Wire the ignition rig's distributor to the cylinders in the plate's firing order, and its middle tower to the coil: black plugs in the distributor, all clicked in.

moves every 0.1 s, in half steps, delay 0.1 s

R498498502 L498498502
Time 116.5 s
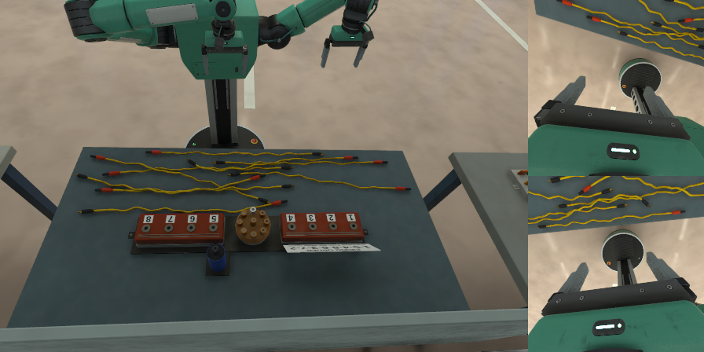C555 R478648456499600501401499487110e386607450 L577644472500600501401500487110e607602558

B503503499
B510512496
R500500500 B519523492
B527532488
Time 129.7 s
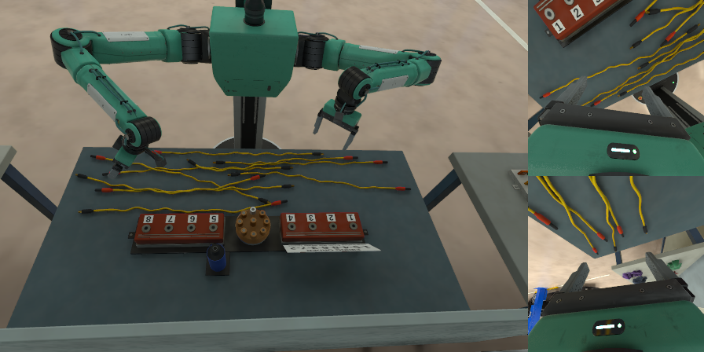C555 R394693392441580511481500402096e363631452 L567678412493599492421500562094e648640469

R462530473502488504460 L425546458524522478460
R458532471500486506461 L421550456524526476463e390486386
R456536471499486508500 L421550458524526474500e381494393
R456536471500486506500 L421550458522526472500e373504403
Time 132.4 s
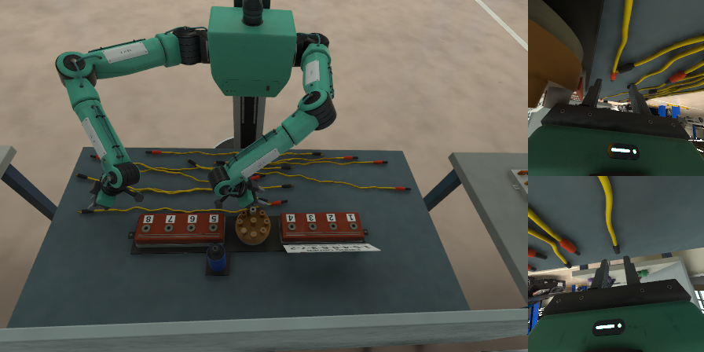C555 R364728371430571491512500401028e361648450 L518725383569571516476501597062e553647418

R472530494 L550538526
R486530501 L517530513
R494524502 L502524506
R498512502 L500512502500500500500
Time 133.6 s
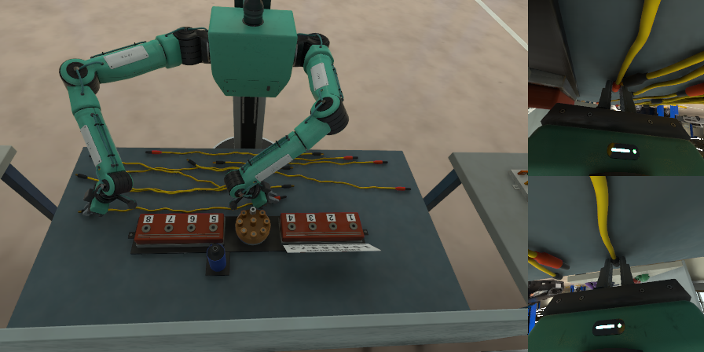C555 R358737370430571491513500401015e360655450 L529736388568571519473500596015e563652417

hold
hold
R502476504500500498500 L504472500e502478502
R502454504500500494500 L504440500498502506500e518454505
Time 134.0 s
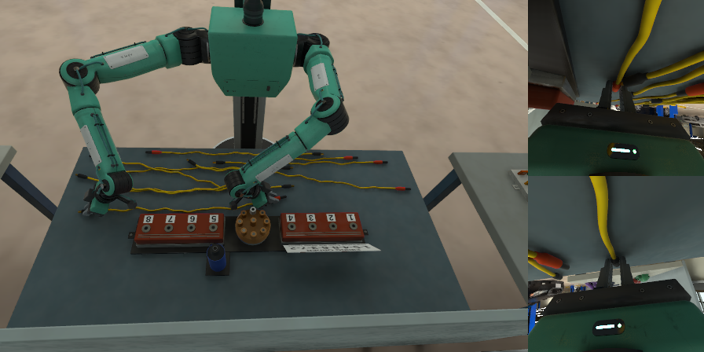C555 R358737370430571491513500401015e360655450 L529735388568571519473500596015e563652417

R502434506501500488500 L502406502495500514500e533436508
R501422510503500482500 L502388504495500520500e551428516
R503418510504500470500 L502384502492500529500e567430521
R507424509505500458500 L500390498491500539500e582438528
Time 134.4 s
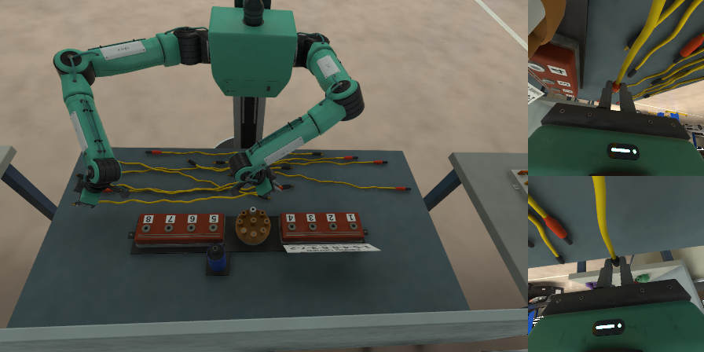C555 R358720371442581492513500401015e354649458 L529711388556581515474501597015e575634421

R512434507505500452500 L496402496489498545500e586454530
R518444507508500450500 L492418495486498549500e586472530
R522450508508500450500 L491430491486500551500e584486530
R527458508506502448500 L489438487486498551500e580500530
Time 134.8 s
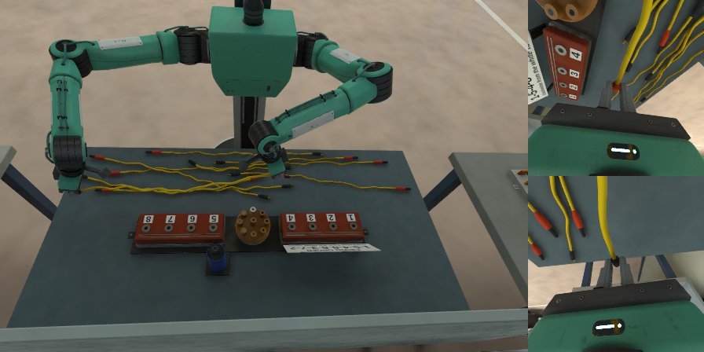C555 R360708372472596496513500401015e351647463 L527695387528596507474500596015e590626426

R531466510506504448500 L487448485486496549500e570514525
R533470512506506448500 L485458481486496549500e565522523
R537476513504510450500 L483468479486494549500e561528522
R541484513504512450500 L481476481484490549500
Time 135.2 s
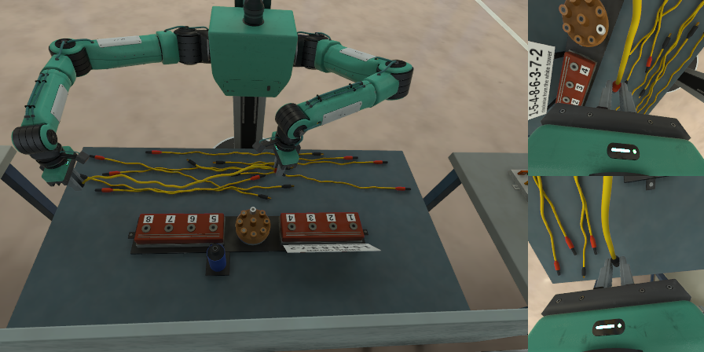C555 R367701374511599501509500400015e350647466 L524684383490599497471500596015e607628433

R541488513502514450500 L479482484483488547500
R543492511501518452500 L479488486483488547500
R545496511499522452500 L477494490483486545500
R554498508495524454500 L472498494483482543500e537536519
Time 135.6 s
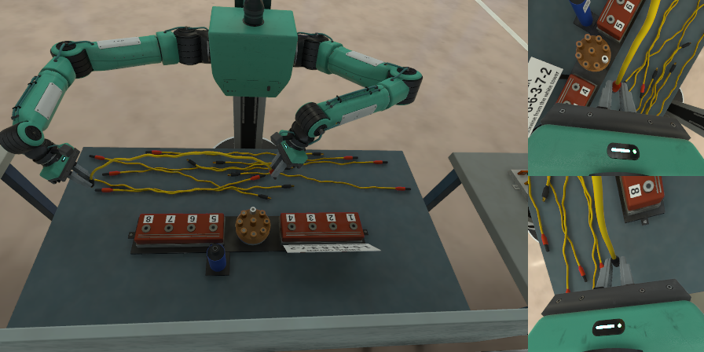C555 R376700376546589498496500400015e348651470 L519682379457589482462500593015e620636438

R568498507493530459500 L460498497481478537500
R584498508494536466500 L448498496484476531500
R600498503495542480500e487502539 L433498489491472519500
R612498498497546492500 L422498474495468508500
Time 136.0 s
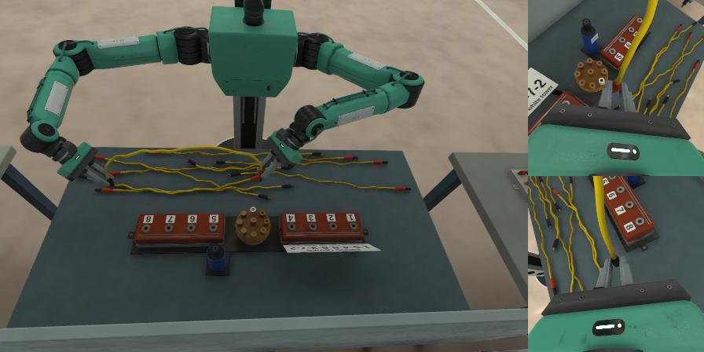C555 R392700377566572480471501404015e343656479 L508682377441572463447500585015e625641440

R617498488498548498500 L415498454498466502500
R612498482498546500500 L415500434500468500500e390480442
R590496482498538500500 L436502409500474500500e401492453
R561498486500530500500 L466502393500482500500e420510464
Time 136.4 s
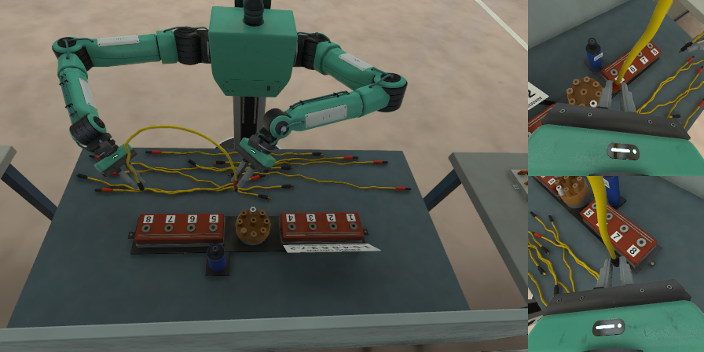C555 R416700374557571458440500420015e343655481 L490682365451571450428500570015e605637429

R549496490500524500500 L480504384500488500500e424520468
R541494493498520500500 L480504382500490500500e420528470
R537496493498520500500 L474508388e408534469
R537498493500518500500 L467512397498494500500e404536475
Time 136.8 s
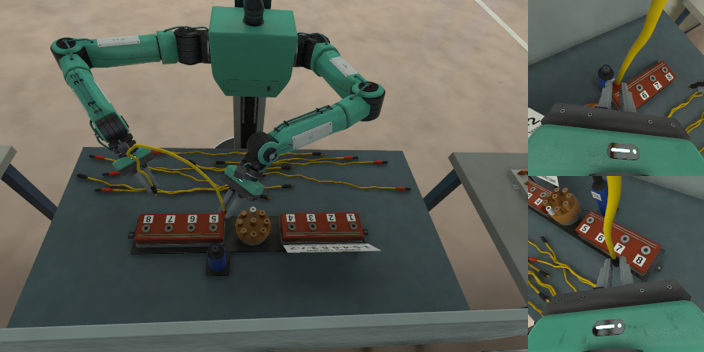C555 R426699371548571448426500432015e345652476 L483683339455571446423500563015e588640422

R537498493500514500500 L475522426e421536482
R530496494500512500500 L489528457e451530490
R520496497 L499516482500498502500
R508496501
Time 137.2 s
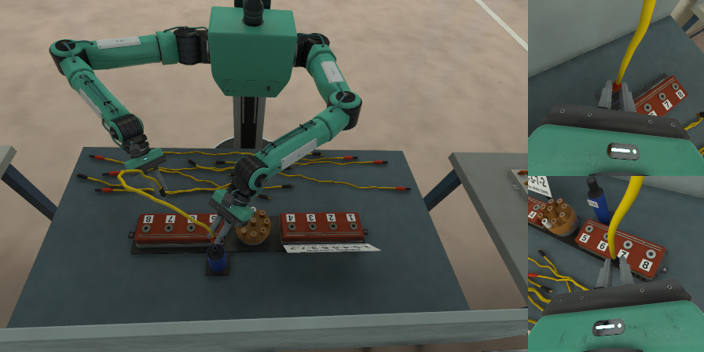C555 R433700369542571443420500440015e348650470 L478688324456571444421500561015e571647418

hold
hold
L502498502
hold
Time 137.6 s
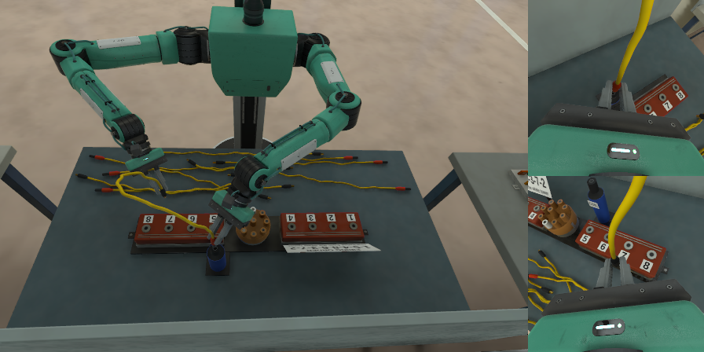C555 R433700369543571443420500440015e348650470 L478688324456571444421500561015e571647418

hold
L504502502
L506510502
L506514502
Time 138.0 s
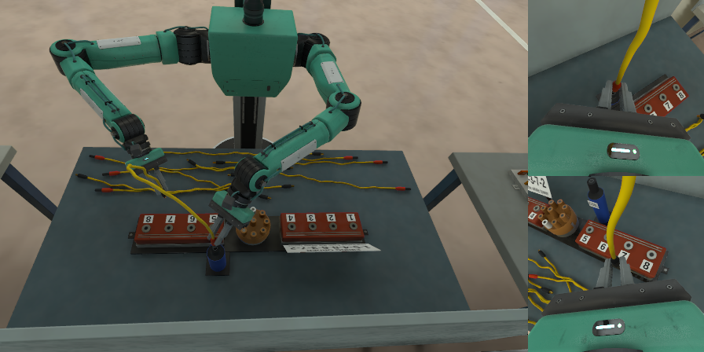C555 R433700369543571443420500440015e348650469 L478689324456571444421500561015e571647418

L504512502
L502514502
L502518504
L502516504
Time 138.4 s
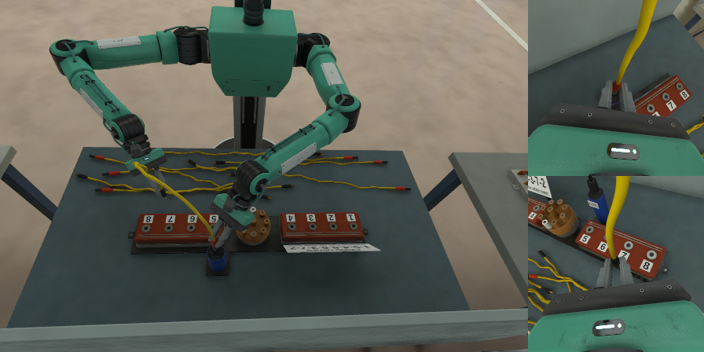C555 R433700369543571443420500440015e348650469 L478692324456571444421499561015e572649418

hold
hold
L504500502500500498500
L504504502
L504512502
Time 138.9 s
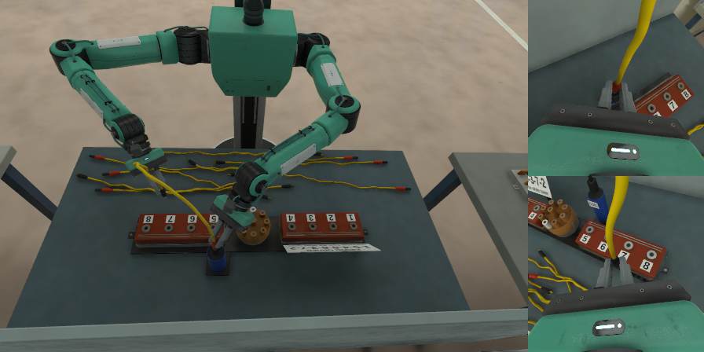C555 R433700369543571443420500440015e348650469 L478694324456570444421500561015e572650418

L504522502502500498500
L504530502504500496500
L504532502
L504534502506500494500
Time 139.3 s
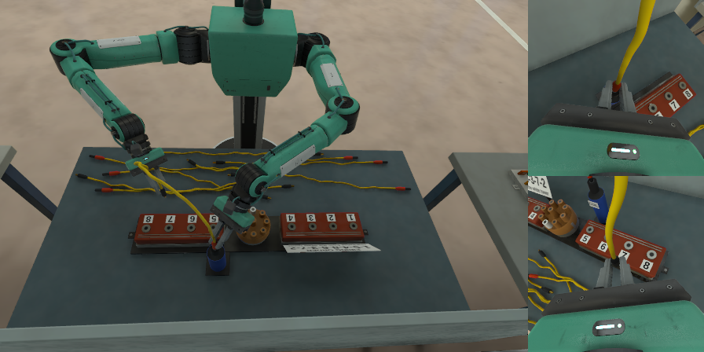C555 R433699369543571443420500440015e348650469 L478696324456570444421500562015e572652418

L504540502
L504546502509500493500
L504548502
L506540502
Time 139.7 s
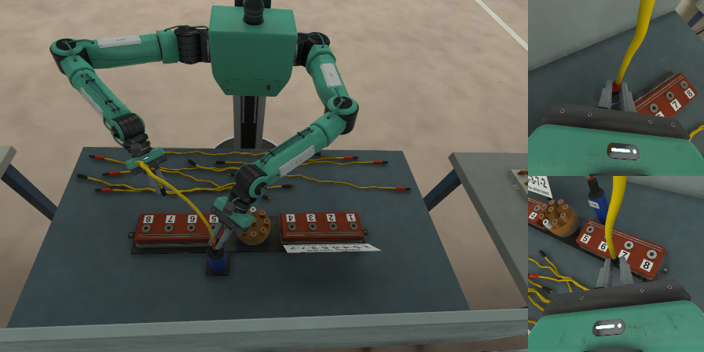C555 R433699369543570443420500440015e348650469 L478698324457571444421501562015e570653417

hold
hold
L506522502504498498500
L504510502502498500500e496498500
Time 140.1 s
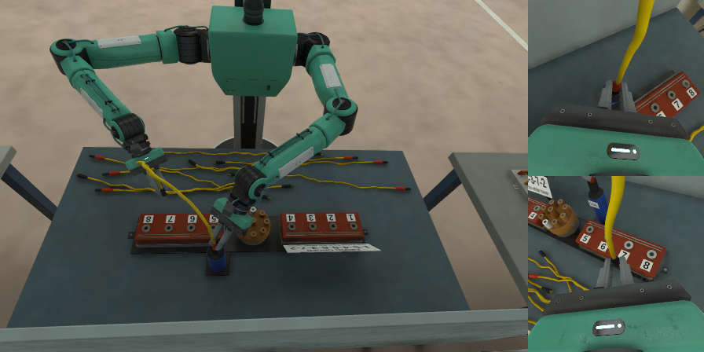C555 R433699369543571443420500440015e348650469 L478698324457571444421500562015e571653417

L504500502502500500500
L504494500
L504492500500500500500
hold
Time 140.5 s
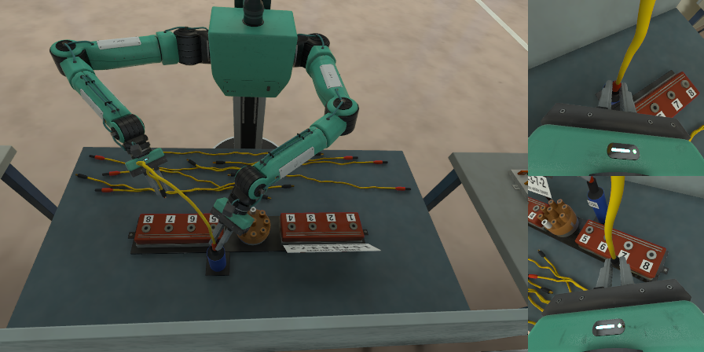C555 R433700369543571443420500440015e348650469 L478698324457571445421500562015e571652418

hold
hold
L502496504500500500500
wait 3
L504496504500500500510
L504496504500500500508
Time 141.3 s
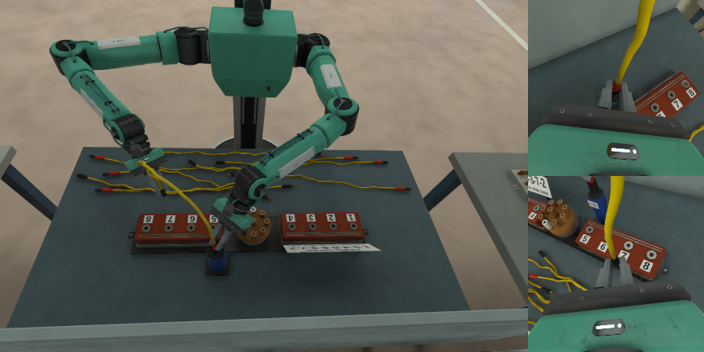C555 R433700369543571443420500440015e348650470 L478698324457571445421500562025e571652418

L502498502
L502500502
L507494511
L520480530
